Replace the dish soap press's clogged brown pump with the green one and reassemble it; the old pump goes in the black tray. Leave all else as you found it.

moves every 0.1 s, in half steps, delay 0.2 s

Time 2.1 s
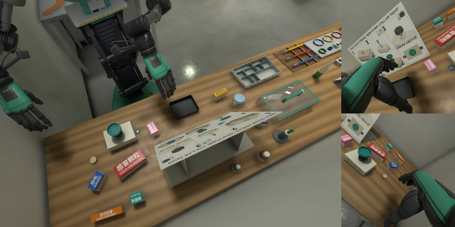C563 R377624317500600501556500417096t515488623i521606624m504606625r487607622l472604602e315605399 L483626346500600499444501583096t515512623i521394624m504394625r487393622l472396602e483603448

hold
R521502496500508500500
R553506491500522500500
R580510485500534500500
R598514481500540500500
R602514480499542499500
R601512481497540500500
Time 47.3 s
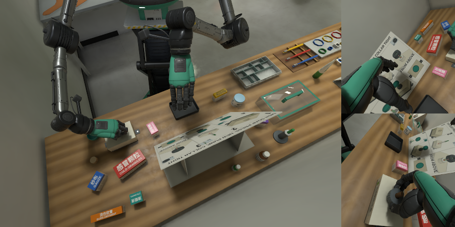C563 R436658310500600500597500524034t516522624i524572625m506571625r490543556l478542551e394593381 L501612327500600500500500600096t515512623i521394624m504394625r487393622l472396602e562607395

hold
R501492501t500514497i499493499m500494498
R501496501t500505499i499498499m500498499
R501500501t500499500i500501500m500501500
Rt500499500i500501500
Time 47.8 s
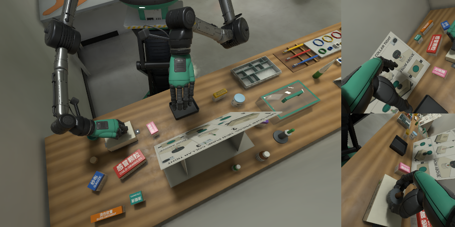C563 R436658310500600500596500529035t515522625i524572626m506571626r490543556l478542551e398591378 L501612327500600500500500600096t515512623i521394624m504394625r487393622l472396602e562607395

R500500500500508500500t500499500i500502500m500502500
R499502499500546500500t500499500i500503500m500503500
R497504500499586501500t500495500i500506500m500506500r500499501l500499501
R496502504499604501500t500494500m500506500r500499502e411530580
R498500504499606499500t500496500r500498506l501498505
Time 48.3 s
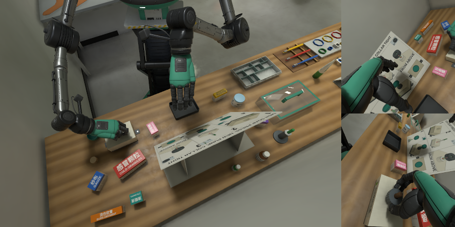C563 R437659310500600500600500507042t515518625i524575625m506574626r490543556l478542551e395593381 L501612327500600500500500600096t515512623i521394624m504394625r487393622l472396602e562607395

R500502503499602499500r500499504l501499504e451518564
R500502500499596499500t500501500m501500500l501499506
R500502500497592500500r500498503
R501502501497592500500r500498503l500499503
R500500500497596500500r500499503
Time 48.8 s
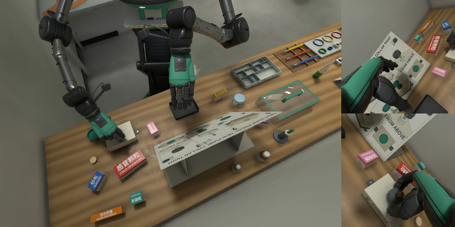C563 R436659310500600501565501424050t515514625i524579625m506579626r490541561l479539557e378599398 L501612328500600500500500600096t515512623i521394624m504394625r487393622l472396602e562607395

R500500500499604501500l500500501
R501500501499610501500
R501500501499612501500r500501501
R500500500500612503500r500501501
R500502503500610503500
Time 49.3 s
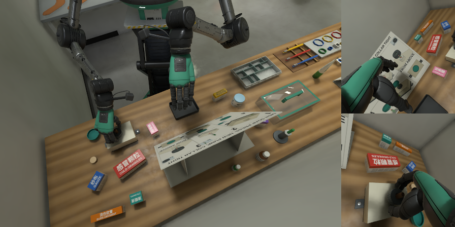C563 R436659310501600500477500403050t515514625i524579625m507579626r490539565l478539559e387609403 L501612328500600500500500600096t515512623i521394624m504394625r487393622l472396602e562607395

R501500504500596503500
R501500504500556503500
R500500503503520503500
R499500501
hold
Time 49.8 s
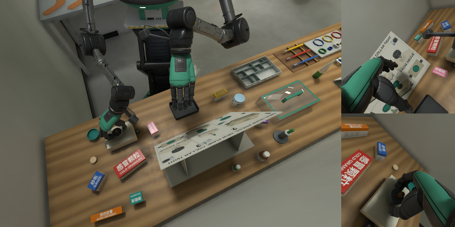C563 R436659310500600499417500445050t515514625i524579625m507579626r490540566l478539559e409614397 L501612328500600500500500600096t515512623i521394624m504394625r487393622l472396602e562607395

Rt500504500i500496500m500496500
Rt500510500i500490500m500495500
R500500500500498500500t500505500i500495500m500495500
Rt500505500i500494500m500495500
Rt500502500i500498500m500497500
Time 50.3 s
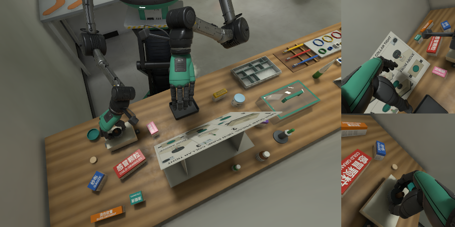C563 R436659310500600501416500445039t515520625i524573626m507575626r490540566l478539559e410614397 L501612328500600500500500600096t515512623i521394624m504394625r487393622l472396602e562607395

R499500501500498500500t501515497i499492499m499494498r500500499l500500499
R500500500500484500500t502527492i498487497m499489496r500500497l501500497
R500500500500446500500t502530491i498486496m499488496e442498520
R499500499500410500500t502525492i499487496m500490496r500500497l501501497
R497498500500392500500t502523494i499488497m500491497r500500497
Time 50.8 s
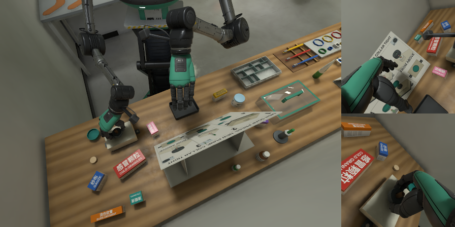C563 R436659310500600500423500437034t515522625i524571626m506572625r490540564l479539558e409614397 L501612328500600500500500600096t515512623i521394624m504394625r487393622l472396602e562607395

R499498499501388499500t501522494i499489497m500492497l500500498
R499498499501388499500r500500497l500500498
R499498499501392499500t501521495l500500498e424448498
R499496499501398499500t501521494m500492498r500501497l500501498
R499496499501402499500
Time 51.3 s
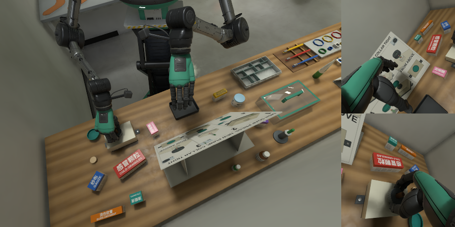C563 R436659310499600501510501400034t515522624i524571625m506571625r491540559l479540554e386609404 L501612328500600500500500600096t515512623i521394624m504394625r487393622l472396602e562607395

R499496499500404497500t501522494l500501498
R499494499500404497500t501523494r499501499
R500494497501402499500
R501492499501398499500
R503494500501394499500m500490497r500501499l500501500
